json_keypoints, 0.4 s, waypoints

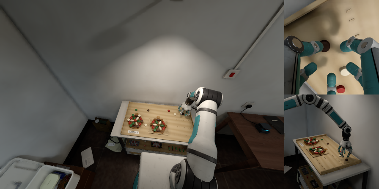R 667 -196 73, 0 1 -100, -16 99 1, 58, tips 0 -37 146, 35 -11 147, 22 30 147, -22 30 146, -35 -11 146. Base. Camera 25 194 954, 70 7 -71, 10 -99 0
{"arm": {"points": [667.1, -197.0, 192.8, 673.2, -234.8, 72.5, 660.9, -157.9, 73.0], "thumb": [0.0, -37.1, 146.2], "index": [35.1, -11.3, 146.8], "middle": [21.6, 29.7, 146.7], "ring": [-21.9, 29.7, 146.5], "little": [-34.9, -11.2, 146.3]}, "base": [0.0, 0.0, 0.000]}

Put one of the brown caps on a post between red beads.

{"arm": {"points": [678.2, -212.4, 186.0, 684.7, -250.7, 66.0, 672.5, -173.9, 66.0], "thumb": [0.0, -37.2, 146.2], "index": [34.8, -11.5, 146.7], "middle": [21.7, 29.8, 146.7], "ring": [-21.9, 29.6, 146.4], "little": [-35.0, -11.3, 146.3]}, "base": [-0.3, -0.2, 0.000]}
